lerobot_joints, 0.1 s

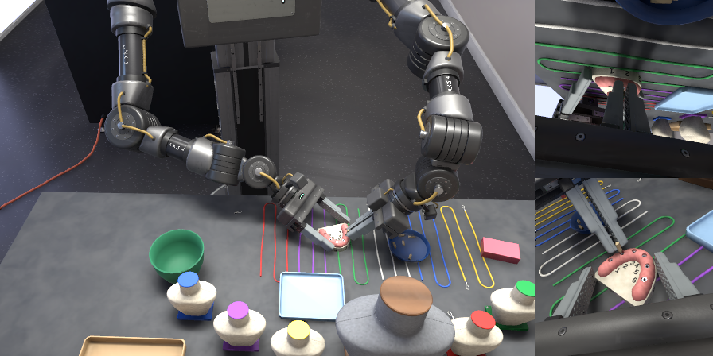R joints 45 12 -72 81 -9 -25 -129, 616 99 19, 58 69 -43, 76 -65 0, 73. L joints 77 16 -91 39 -68 34 9, 636 131 36, -12 -62 -77, 96 -27 6, 4. Torso joints 775. Camera 1187 -133 759, -71 11 -69, 17 99 -2
{"right_j1.pos": 44.7, "right_j2.pos": 12.2, "right_j3.pos": -72.0, "right_j4.pos": 81.2, "right_j5.pos": -9.5, "right_j6.pos": -25.2, "right_j7.pos": -129.0, "right_grip.pos": 66, "left_j1.pos": 77.2, "left_j2.pos": 15.9, "left_j3.pos": -91.4, "left_j4.pos": 39.5, "left_j5.pos": -68.1, "left_j6.pos": 34.3, "left_j7.pos": 8.9, "left_grip.pos": 4, "t1.pos": 774.7}

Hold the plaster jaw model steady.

{"right_j1.pos": 44.7, "right_j2.pos": 12.1, "right_j3.pos": -72.0, "right_j4.pos": 81.1, "right_j5.pos": -9.5, "right_j6.pos": -25.1, "right_j7.pos": -129.1, "right_grip.pos": 55, "left_j1.pos": 77.1, "left_j2.pos": 15.6, "left_j3.pos": -91.7, "left_j4.pos": 38.9, "left_j5.pos": -67.9, "left_j6.pos": 34.5, "left_j7.pos": 8.8, "left_grip.pos": 4, "t1.pos": 774.6}
